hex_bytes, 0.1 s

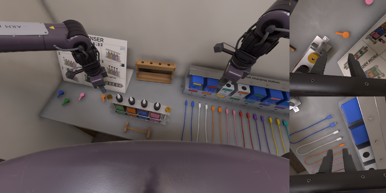R 328 452 313, 0 100 0, 54 0 84, 22. L -212 530 348, 0 100 0, -38 0 93, 46. Base. Camera 678, 0 88 48, 100 0 0

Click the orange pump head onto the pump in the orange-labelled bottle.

8047FE7FF800800800CDD81E8518878038055B9959800800800
